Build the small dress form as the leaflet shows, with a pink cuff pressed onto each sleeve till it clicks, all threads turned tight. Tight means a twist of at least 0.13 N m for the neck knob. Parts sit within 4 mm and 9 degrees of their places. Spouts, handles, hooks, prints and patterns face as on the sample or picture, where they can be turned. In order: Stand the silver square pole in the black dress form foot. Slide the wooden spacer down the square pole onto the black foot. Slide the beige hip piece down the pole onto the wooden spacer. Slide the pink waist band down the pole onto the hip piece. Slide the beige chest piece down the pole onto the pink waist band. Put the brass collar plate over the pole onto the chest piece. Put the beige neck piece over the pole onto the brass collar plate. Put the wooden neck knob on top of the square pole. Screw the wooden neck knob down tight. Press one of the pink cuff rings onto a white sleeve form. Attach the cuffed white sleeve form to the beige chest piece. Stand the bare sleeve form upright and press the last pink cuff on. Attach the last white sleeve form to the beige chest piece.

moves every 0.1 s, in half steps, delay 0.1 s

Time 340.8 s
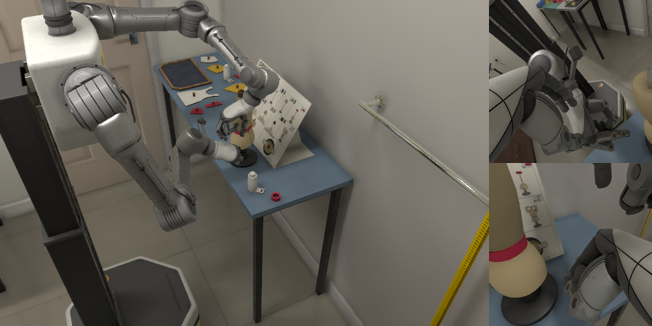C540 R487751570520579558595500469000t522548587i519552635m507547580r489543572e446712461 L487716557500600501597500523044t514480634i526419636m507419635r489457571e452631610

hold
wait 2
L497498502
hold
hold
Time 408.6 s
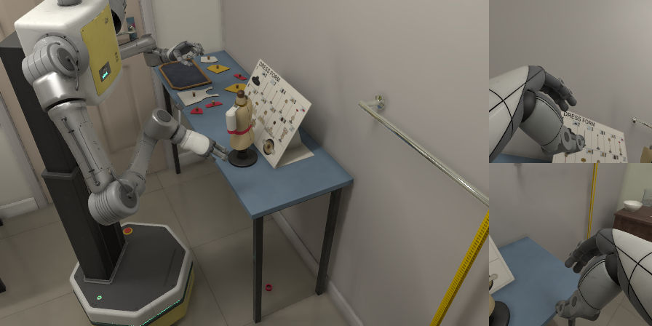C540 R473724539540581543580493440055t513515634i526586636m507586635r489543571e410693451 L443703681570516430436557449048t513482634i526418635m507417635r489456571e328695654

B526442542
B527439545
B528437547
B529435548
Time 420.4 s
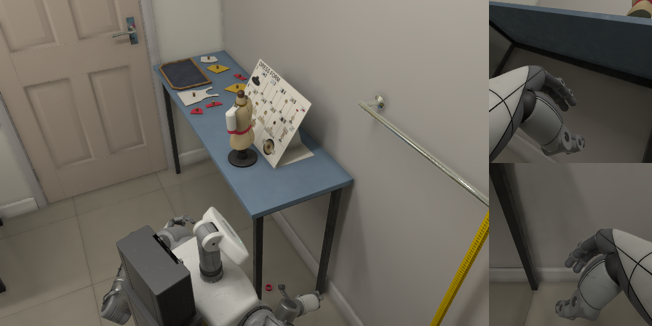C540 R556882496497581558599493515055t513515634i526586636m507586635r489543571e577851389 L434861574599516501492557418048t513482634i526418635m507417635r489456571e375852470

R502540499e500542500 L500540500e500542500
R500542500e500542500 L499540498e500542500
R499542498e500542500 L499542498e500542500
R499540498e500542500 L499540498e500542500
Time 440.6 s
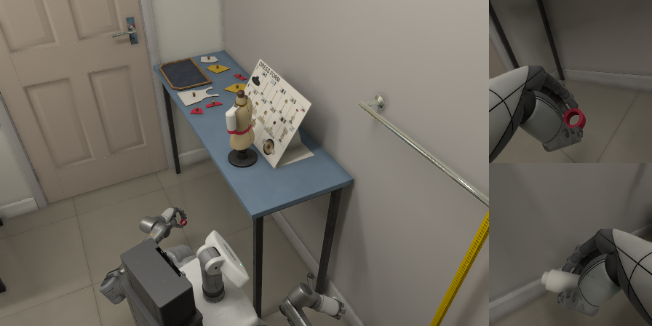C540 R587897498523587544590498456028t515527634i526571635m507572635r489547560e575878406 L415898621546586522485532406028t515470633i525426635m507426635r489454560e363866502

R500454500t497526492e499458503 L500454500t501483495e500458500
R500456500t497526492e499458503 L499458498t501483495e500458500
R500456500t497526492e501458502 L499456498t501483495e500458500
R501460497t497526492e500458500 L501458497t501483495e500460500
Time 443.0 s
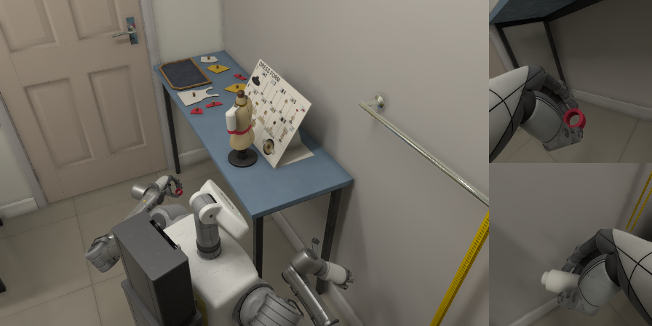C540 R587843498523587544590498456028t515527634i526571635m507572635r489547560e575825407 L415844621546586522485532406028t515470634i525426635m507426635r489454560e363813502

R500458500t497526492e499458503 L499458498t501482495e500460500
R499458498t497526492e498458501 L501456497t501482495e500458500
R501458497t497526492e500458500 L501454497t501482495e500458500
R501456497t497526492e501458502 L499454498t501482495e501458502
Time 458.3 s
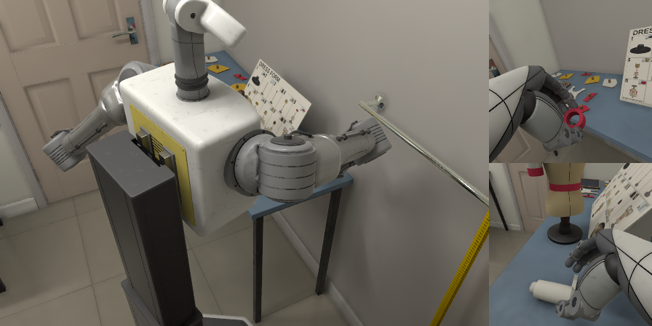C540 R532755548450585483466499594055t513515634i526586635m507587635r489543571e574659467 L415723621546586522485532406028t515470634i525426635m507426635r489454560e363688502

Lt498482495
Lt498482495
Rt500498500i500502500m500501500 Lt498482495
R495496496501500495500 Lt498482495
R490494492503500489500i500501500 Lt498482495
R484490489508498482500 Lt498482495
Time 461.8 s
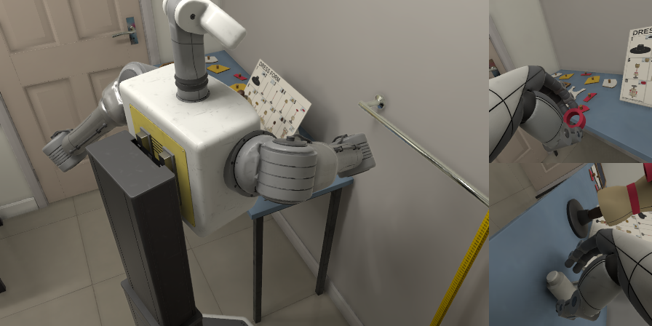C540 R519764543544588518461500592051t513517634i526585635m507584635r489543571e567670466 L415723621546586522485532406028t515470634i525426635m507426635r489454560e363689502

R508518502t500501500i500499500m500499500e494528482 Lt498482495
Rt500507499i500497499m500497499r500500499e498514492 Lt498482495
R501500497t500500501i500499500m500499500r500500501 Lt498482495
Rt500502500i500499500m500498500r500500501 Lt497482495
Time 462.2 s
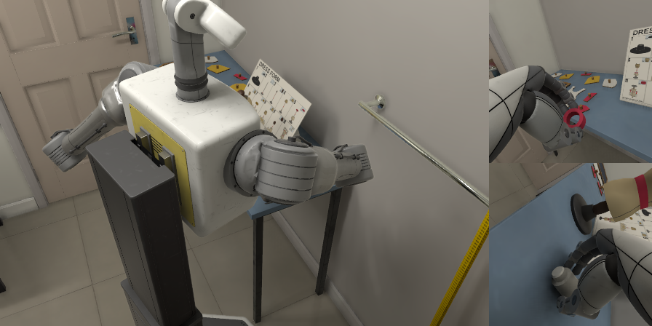C540 R521767544544588519461500592042t514522633i526581635m507581635r489543571e566676463 L415723621546586522485532406028t515470634i525426635m507426635r489454560e363689502

Rt500507499i499496500m500495499r500500498 Lt497482495
Rt500501500i500499500m500499500r500500499 Lt497482495
Rt500502501i500497501m500497501r500500501 Lt497482495
Rt500502501i500497501m500497501r500500501 Lt497482495
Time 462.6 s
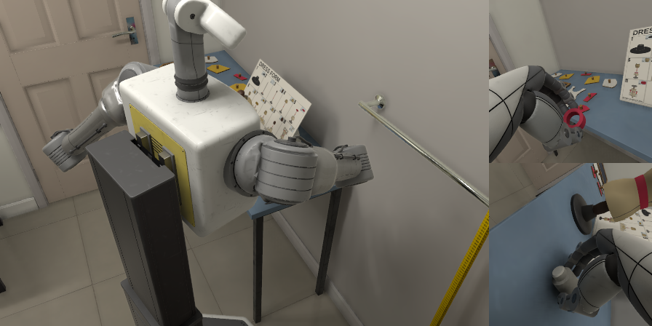C540 R520767544544588519461500592037t514525634i525579635m507578635r489543570e566676462 L415723621546586522485532406028t515470634i525426635m507426635r489454560e363689502

Ri500495500m500495500 Lt497482495
Rt501505500i500493500m500495500 Lt497482495
Rt500501500i500494500m500499500 Lt497482495
Rt500503499i500498499m500499499 Lt497482495
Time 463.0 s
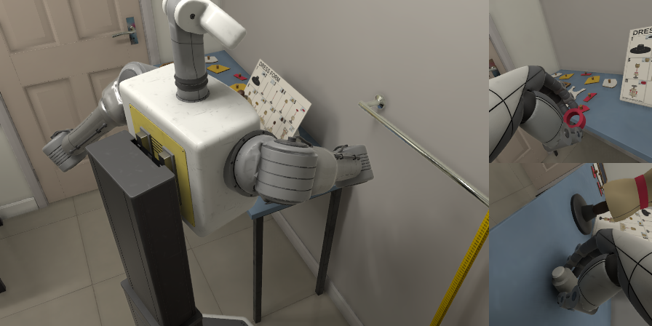C540 R520767544544588519461500592031t515526635i526573636m507574636r489543571e566676462 L415723621546586522485532406028t515470634i525426635m507426635r489454560e363689502

Rt501512497i499496498m500495498r500500498 Lt497482495
Rt502521494i499493497m499491497r500500497 Lt497482495
Rt502523493i499490497m499490496r500500497 Lt497482495
Rt502522494r500500497 Lt497482495
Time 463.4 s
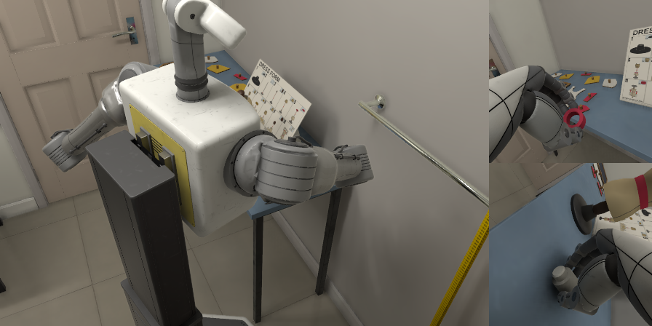C540 R520767544544588519461500592029t515528634i525573635m507573635r489544569e566676462 L415723621546586522485532406028t515470634i525426635m507426635r489454560e363689502

Rt502521494r500500497 Lt497482495
Rt502521495m500490497r500500497 Lt497482495
Rt502521494r500501497 Lt497482495
R501494497t501521494r500501497 Lt497482495
R501486497t501521494r500501497 Lt497482495
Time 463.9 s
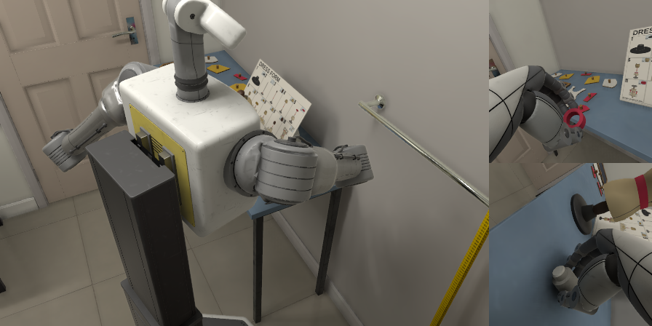C540 R520767544544588519461500592028t515528634i526573635m507573635r489544564e566676462 L415723621546586522485532406028t515470634i525426635m507426635r489454560e363689502

R501472497t501521494 Lt497482495
R502454499501502502500t501521494r500501498 Lt497482495
R502446499502504508500t501521494 Lt497482495
R502454499504510519500t501521494r499502499e524484490 Lt497482495
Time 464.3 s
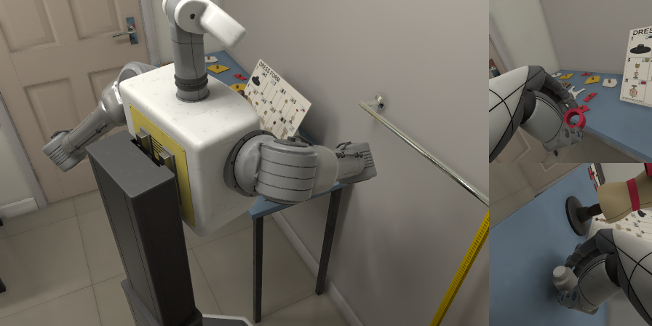C540 R521762544544588519461499592028t515528634i526573635m507574635r489545561e569673463 L415723621546586522485532406028t515470634i525426635m507426635r489454560e363689502

R504466500505514525500t501521494e523498479 Lt497482495
R504478500507516531500t501521494e519514470 Lt497482495
R504486500508518533500t501521494e517524462 Lt497482495
R504488500508518533500t501521494 Lt497482495
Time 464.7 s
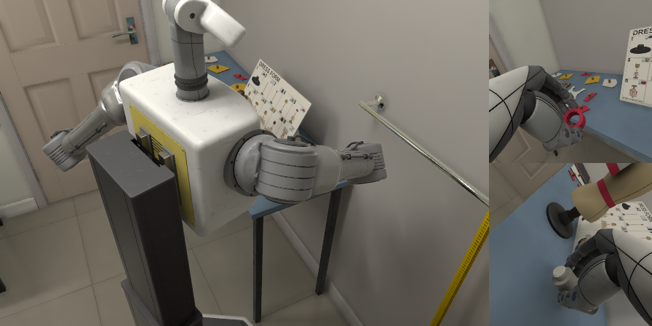C540 R521755544530594518470491595028t515528634i526573635m507574635r488547560e574672458 L415723621546586522485532406028t515470634i525426635m507426635r489454560e363688502

R504490500508518530500t501521494 Lt497482495
R504490500508518530500t501521494 Lt497482495
R504490500509516532500t501521494 Lt497482495
R504492500508516533500t501521494 Lt497482495
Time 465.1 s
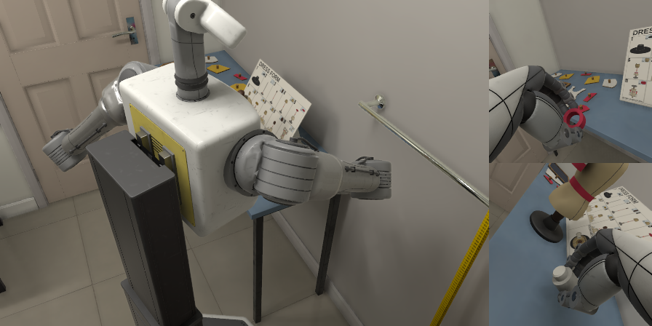C540 R521753545510597520487481597028t515528634i526573635m507574635r488547560e577678449 L415723621546586522485532406028t515470634i525426635m507426635r489454560e363688502

R503492498508518533500t501521494 Lt497482495
R503492498509518532500t501521494e494538459 Lt497482495
R503492498509518532500t501521494 Lt497482495
R504492500508518533500t501521494 Lt497482495
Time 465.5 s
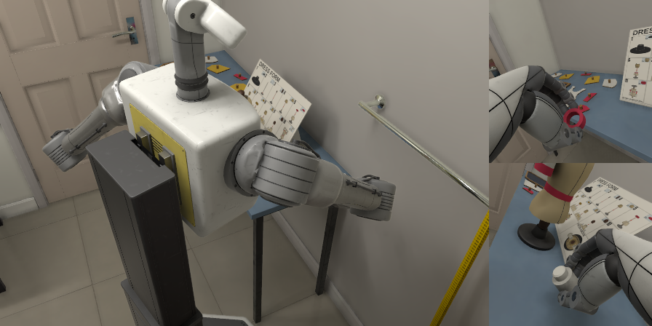C540 R521751545490596526504475597028t515528634i526573635m507574635r488547560e577686440 L415723621546586522485532406028t515470634i525426635m507426635r489454560e363689502

R503492498508518533500t501521494 Lt497482495
R503492498508516530500t501521494 Lt497482495
R503494498508516530500t501521494 Lt497482495
R503494498509518532500t501521494 Lt497482495
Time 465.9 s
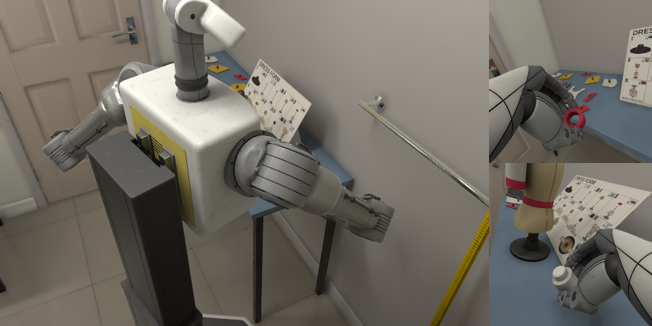C540 R521749546471590533523473594028t515528634i526573635m507573635r488547560e574694431 L415723621546586522485532406028t515470634i525426635m507426635r489454560e363689502

R503494498509518532500t501521494 Lt497482495
R502492499508518533500t501521494 Lt497482495
R502492499508518533500t501521494 Lt497482495
R503494498508518533500t501521494 Lt497482495
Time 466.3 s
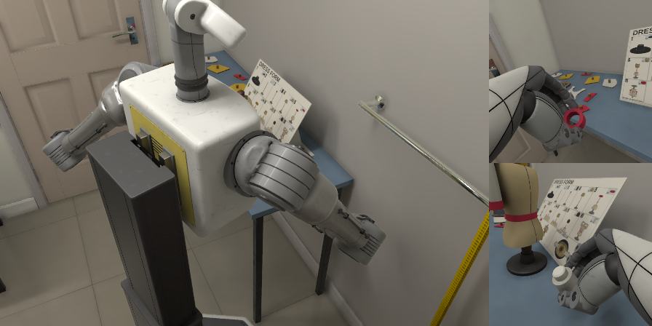C540 R521748547456579542540476588028t515528634i526573635m507574635r488547560e566703422 L415723621546586522485532406028t515470634i525426635m507426635r489454560e363689502

R502496496508518530500t501521494 Lt497482495
R501494497508518530500t501521494 Lt497482495
R499494498509518532500t501521494e443532478 Lt497482495
R501496497508518533500t501521494 Lt497482495
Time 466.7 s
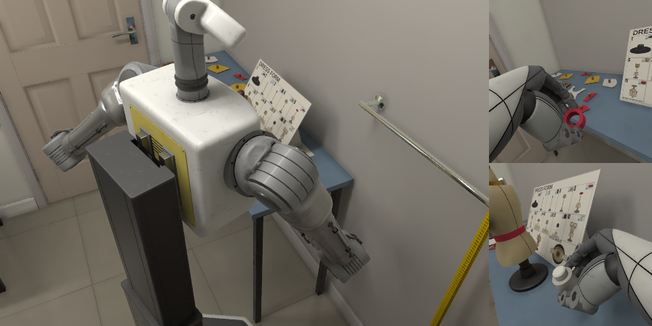C540 R521746547445566552556483581028t515528634i526573635m507574635r488547560e556711416 L415723621546586522485532406028t515470634i525426635m507426635r489454560e363689502

R501502497507518531500t501521494 Lt497482495
R501508497507516528500t501521494 Lt497482495
R501518497506512522500t501521494 Lt497482495
R501524497503508512500t501521494 Lt497482495
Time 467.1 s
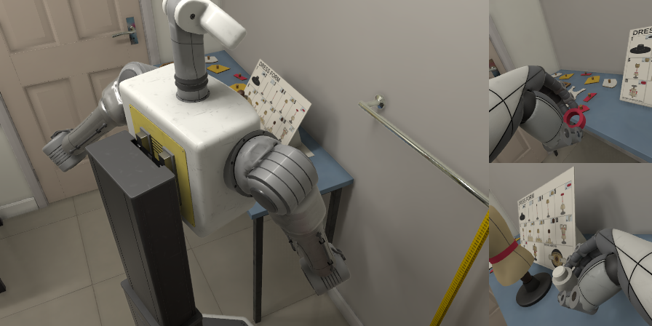C540 R521746548439550562568494573028t515528634i526573635m507573635r488547560e543717411 L415723621546586522485532406028t515470634i525426635m507426635r489454560e363689502

R499524498t501521494 Lt497482495
R499514498t501521494 Lt497482495
R499502498502500499500t501521494 Lt497482495
Rt501521494 Lt497482495
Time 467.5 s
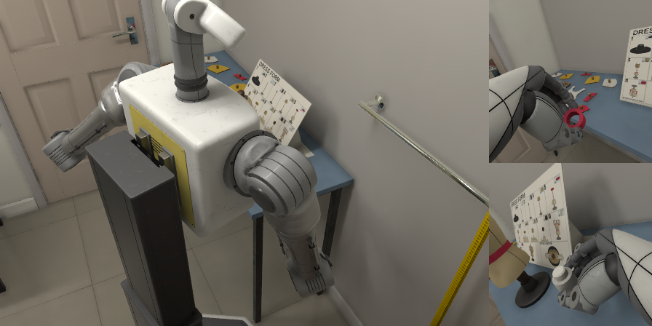C540 R521751548438545564571497570028t515528634i526573635m507574635r488547560e536719411 L415723621546586522485532406028t515470634i525426635m507426635r489454560e363689502

Rt501521494 Lt497482495
R501500497t501521494 Lt497482495
R501510497t501521494 Lt497482495
R501520497499500498500t501521494 Lt497482495
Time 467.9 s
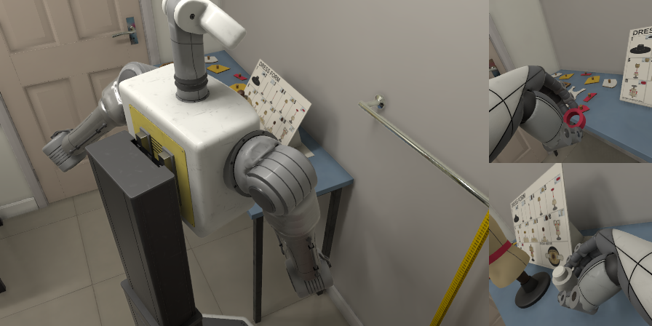C540 R521751548439545565571496570028t515528634i526573635m507574635r488547560e536719411 L415723621546586522485532406028t515470634i525426635m507426635r489454560e363689502

R501524497498500497500t501521494 Lt497482495
R502526496t501521494 Lt496482495
R501520497t501521494 Lt496482495
R501514497t501521494 Lt496482495
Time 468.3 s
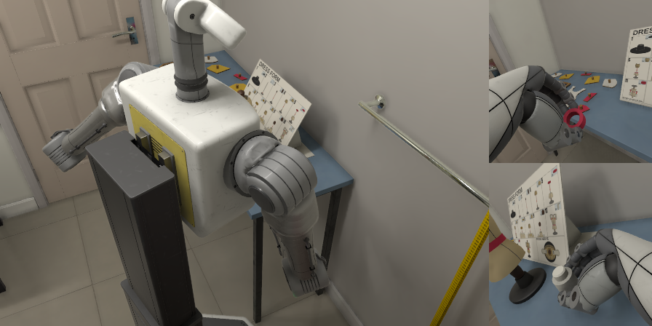C540 R521756548439547564571496570028t515528634i526573635m507574635r488547560e533720412 L415723621546586522485532406028t515470634i525426635m507426635r489454560e363689502

R501506497t500521494 Lt496482494
Rt500521494 Lt496482494
Rt500521494 Lt496482495
Rt500521494 Lt496483495
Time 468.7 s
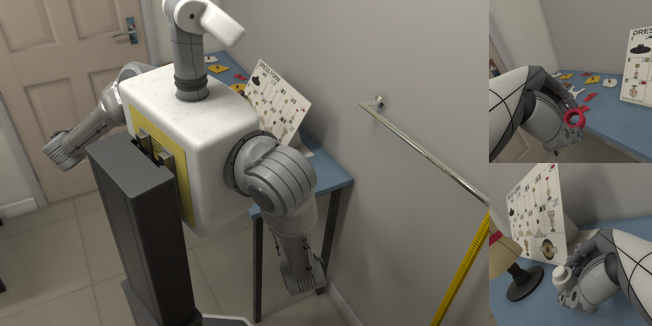C540 R522758548439547564571496570028t515529634i526573635m507574635r488547560e531720412 L415723621546586522485532406028t515470633i525426635m507426635r489454560e363689502

Rt500514497i499493499m500493498 Lt496483495
Rt500503500i500498500m500498500 Lt496482495
Rt500499500i500501500m500501500 Lt496482495
Lt496482495
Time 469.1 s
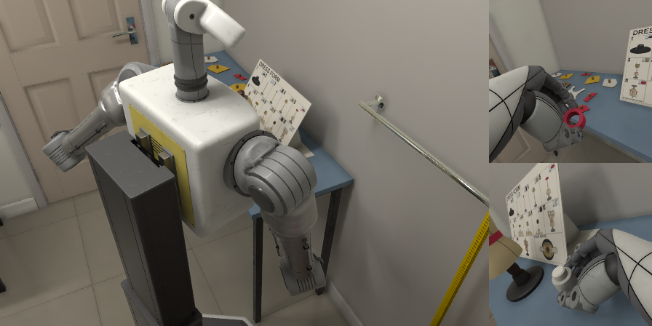C540 R522758548439547564571496570030t515527634i526574636m507574636r488547560e531720412 L415723621546586522485532406028t515470634i525426635m507426635r489454560e363689502

Rt500500499i500501500m500501500 Lt496482495
Rt500499500i500501500m500501500 Lt496482495
Rt499497500i500504500m500504500 Lt496482495
Rt499495500i500505500m500505500r500498504 Lt496482495
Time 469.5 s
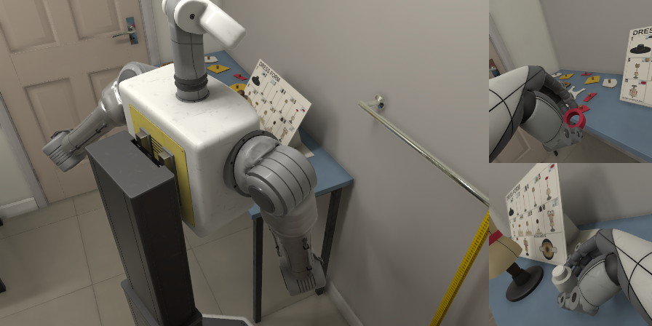C540 R522759548439547564571496570035t514525634i526576635m507577635r488547560e531720412 L415723621546586522485532406028t515470634i525426635m507426635r489454560e363689502

Rm500503500r501497507 Lt496482495
Rt500498500i499501500r501497507 Lt496482495
R501496495t500498500i499501500m499501500r500499506 Lt496482495
R507492489t499495500i500504500m499505500r500500504 Lt496482495
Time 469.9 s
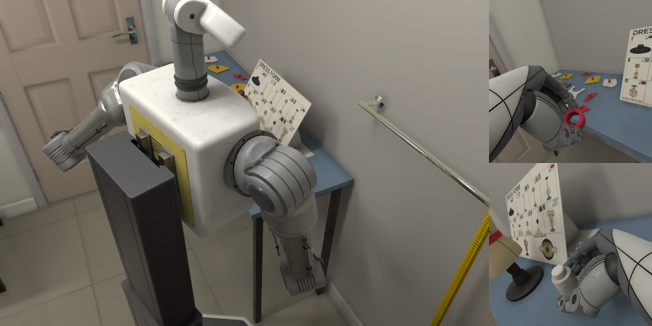C540 R522758548439547564571496570042t514522634i526580635m507580635r489544568e531720412 L415723621546586522485532406028t515470634i525426635m507426635r489454560e363689502

R514486480t499494500i500506500m500506500 Lt496482495
R527480470 Lt496482495
R531474465r500500501 Lt496482495
R527478470 Lt496482495
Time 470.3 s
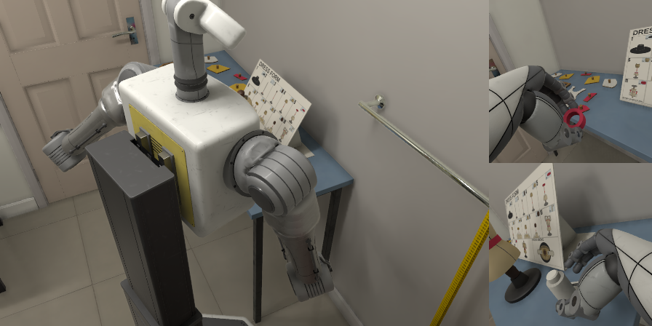C540 R526755543439547564571496570053t513516634i525586635m507586636r489544571e536720408 L415723621546586522485532406028t515470634i525426635m507426635r489454560e363689502

R516484479 Lt496482495
R507492489 Lt496482495
Lt496482495
R499498498 Lt496482495
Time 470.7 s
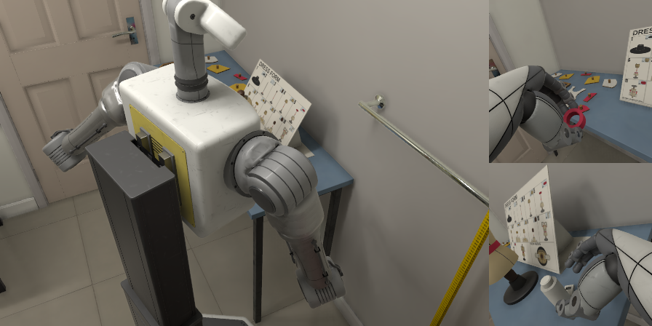C540 R529753540439547564571496570054t513516634i525586635m507586636r489544571e542719404 L415723621546586522485532406028t515470634i525426635m507426635r489454560e363689502

Lt496482495
R501498495 Lt496482495
R510494485499502498500 Lt496482495
R520490472497508499500 Lt496482495
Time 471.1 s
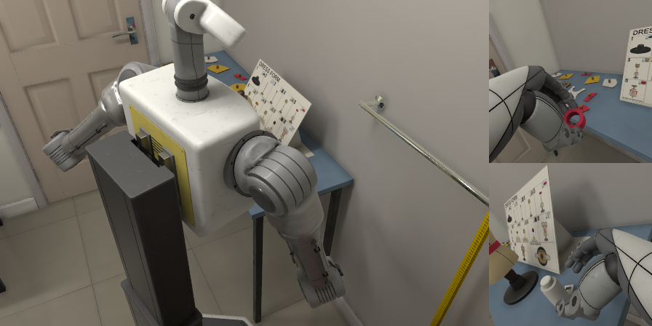C540 R529753539439547564571496570054t513516634i525586635m507586636r489544571e542719403 L415723621546586522485532406028t515470634i525426635m507426635r489454560e363689502

R536482451497514499500 Lt496482495
R551476433497520499500e504498432 Lt496482495
R560472420496522498500e503496424 Lt496482495
R565472414495524499500e497494420 Lt496482495
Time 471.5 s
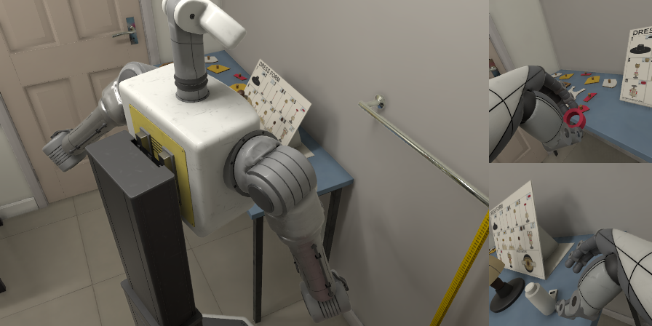C540 R538749529448550569579497562054t513516634i525586635m507586636r489544571e543718394 L415723621546586522485532406028t515470634i525426635m507426635r489454560e363689502

R565470414496524498500e493492422 Lt496482494
R565470414495524496500 Lt496482494
R566470416494524494500 Lt496482495
R566470416494524494500 Lt496482495
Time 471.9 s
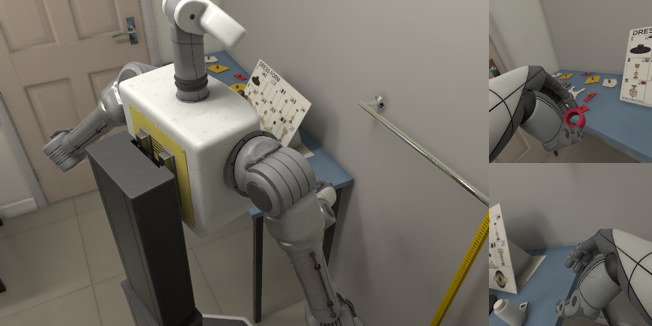C540 R553743512461554575588497547054t513516634i525586635m507586636r489544571e543716377 L415723621546586522485532406028t515470633i525426635m507426635r489454560e363689502

R565470414496524493500e487484435 Lt496482495
R565472414496524493500e488482437 Lt496482495
R566472416496524493500e490480441 Lt496482495
R566470416495522491500 Lt496482495
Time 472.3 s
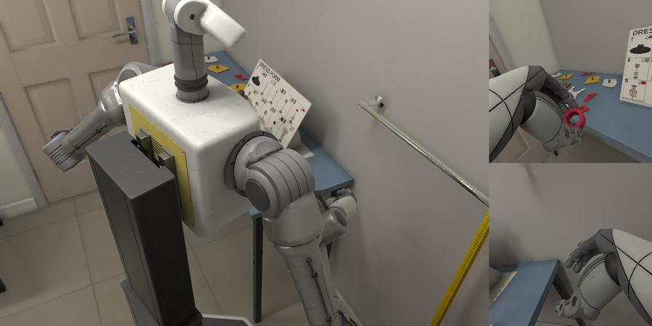C540 R570736492479559578595494530054t513516634i525586635m507586636r489544571e541712359 L415723621546586522485532406028t515470634i525426635m507426635r489454560e363689502

R566470416494522490500 Lt496482495
R565472417494522490500 Lt496482495
R561474422495520491500e491476454 Lt496482495
R552478432495518491500e497476460 Lt496482495
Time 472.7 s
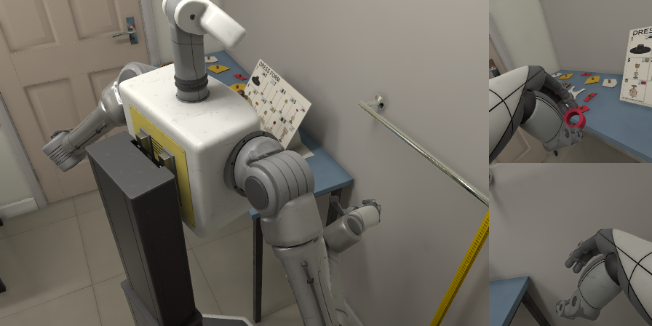C540 R583731477493563578598489517054t513516634i525586635m507586636r489544571e539708351 L415723621546586522485532406028t515470634i525426635m507426635r489454560e363689502

R539484451498512492500 Lt496482495
R523492472500508496500 Lt496482495
R511496487499504498500 Lt496482495
Lt496482494
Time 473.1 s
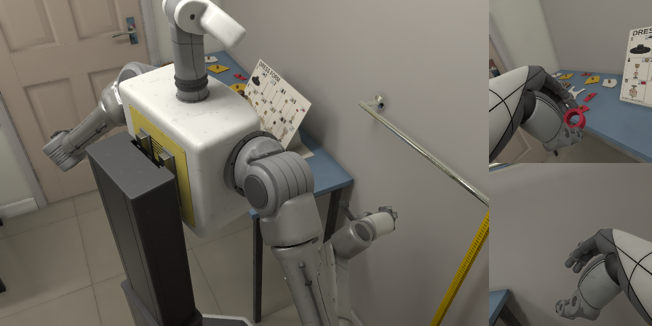C540 R590729469502564577598485510054t513516634i525586635m507586636r489544571e539704344 L415723621546586522485532406028t515470634i525426635m507426635r489454560e363689502

Lt496482494
Lt496482495
Lt496482495
Lt496482495
Lt496482495 B500503499
Lt496482495 B499508498
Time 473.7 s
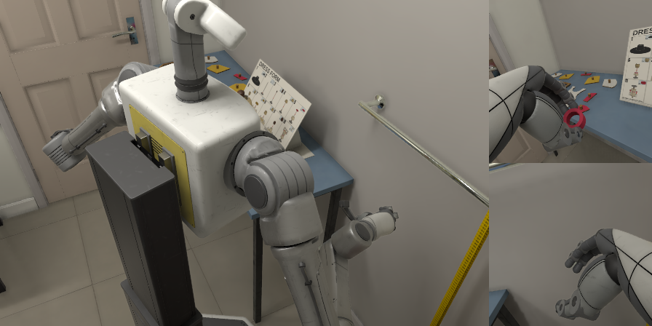C540 R590728469502564577598485509054t513516634i525586635m507586636r489544571e539704344 L415723621546586522485532406028t515470634i525426635m507426635r489454560e363689502

Lt496482495 B498516496
Lt496482495 B498524493
Lt496482495 B497533491
Lt495482495 B496540489
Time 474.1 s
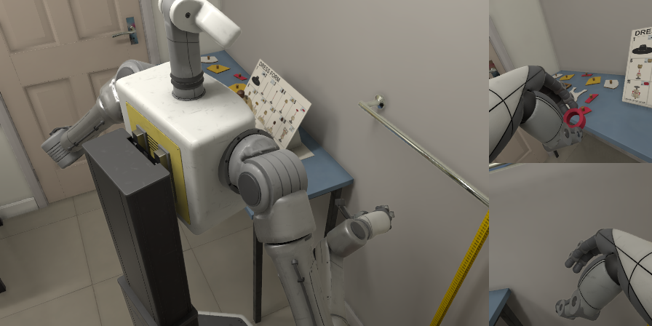C540 R587729471503564577599485508054t513516634i525586635m507586636r489544571e533704348 L414722625546586522484532407028t515470634i525426635m507426635r489454560e360689508

R497498502 Lt495482495 B496546487
Lt495482494 B496551485
Lt495482494 B495556484
Lt495482494 B495560483
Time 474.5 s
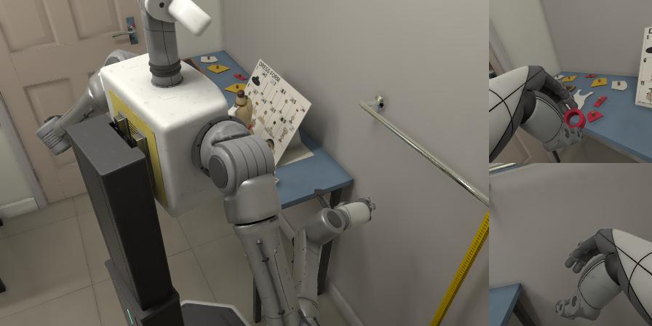C540 R575729480506564576599485505054t513516634i525586635m507586636r489544571e517704359 L408723641547586520481532407028t515470634i525426635m507426635r489454560e350689525

Lt495482495 B495564482
Lt495482495 B494568481
Lt495482495 B494569481
Lt495482495 B494569481
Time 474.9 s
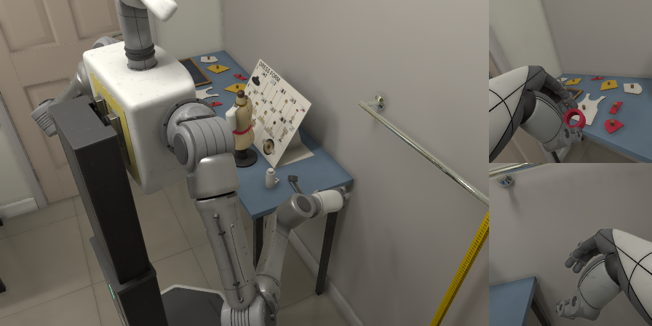C540 R559729494510564576599485499054t513516634i525586635m507586636r489544571e494704375 L400723663548586518476532408028t515470633i525426635m507426635r489454560e336689550

Lt495482495 B495569481
Lt495482495 B495569480
Lt495482495 B495567481
Lt495482495 B494564482
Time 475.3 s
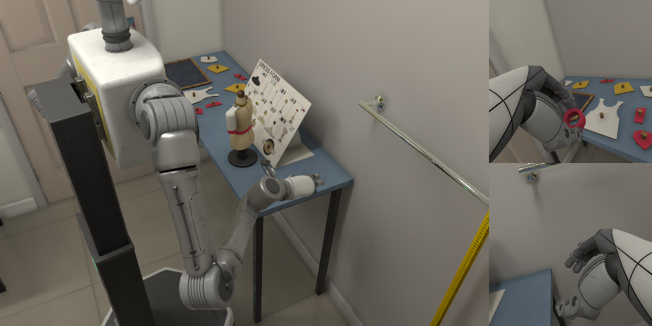C540 R542728510515564575599485494054t513516634i525586635m507586636r489544571e471704395 L393723688549586515471532410028t515470634i525426635m507426635r489454560e323689579

Lt495482494 B495560484
Lt495482494i500508498 B495555485
Lt495482494 B496550486
Lt495483495 B496543487
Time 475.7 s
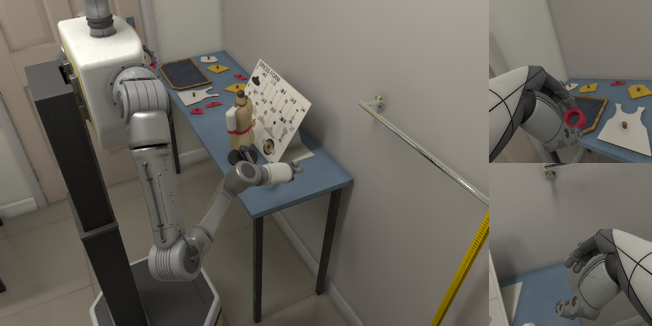C540 R528728525518564574598485489054t513516634i525586635m507586636r489544571e452704413 L388723710549586512466532411028t515470633i525426635m507426635r489454560e313689604

Lt495483495 B497537489
Lt495483495 B497529492
Lt495483495 B498522494
Lt495483495 B498514496
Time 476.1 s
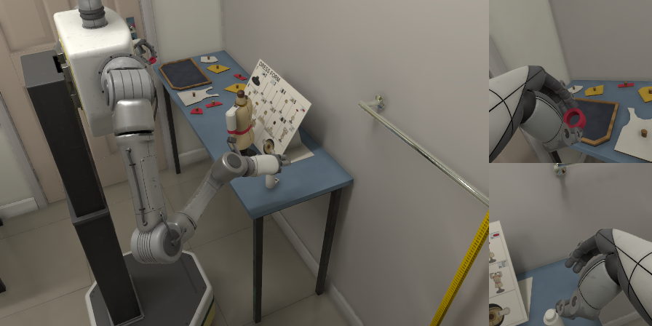C540 R520728534521564574598485486054t513516634i525586635m507586636r489544571e440704425 L386723724550586511463532413028t515470633i526426635m507426635r489454560e307689620

Lt495483495
Lt495483495
Lt495483495
Lt496483495i498509498
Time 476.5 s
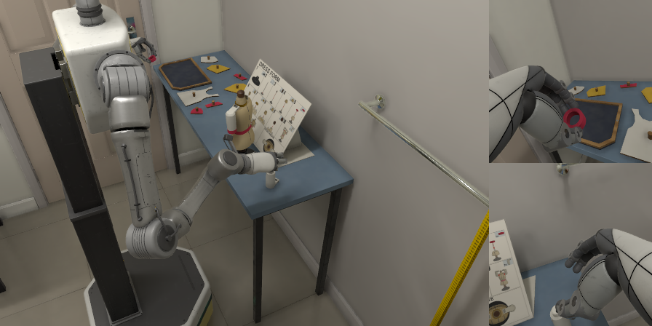C540 R518728536521564574598485485054t513516634i525586635m507586636r489544571e437704427 L385723726550586510463532413028t515470633i526426635m507426635r489454560e306689624

Lt496483495
Lt496483495
Lt496483495
Lt496483495
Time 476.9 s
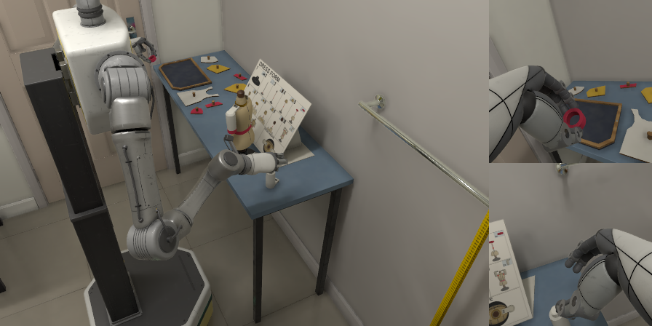C540 R518729536521564574598485485054t513516634i525586635m507586636r489544571e437704428 L386723726550586510463532413028t515470633i525426635m507426635r489454560e306689624

Lt496483495
Lt496483495
Lt496483495
R501498495 L503494498t496483495
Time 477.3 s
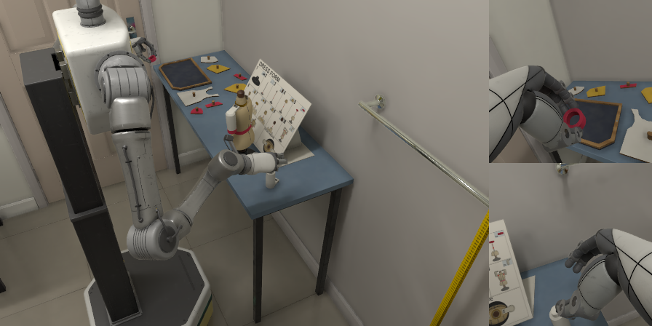C540 R518729536521564574598485485054t513516634i525586635m507586636r489544571e437704428 L386723726550586511463532413028t515470633i525426635m507426635r489454560e306689624

R505498485 L511484496500502500500t496483495
R513500467 L528468493499504503500t496483495
R525500443499502498500 L549450489500506504500t496483495
R532500425499504498500e495464456 L565434487499506505500t496483495
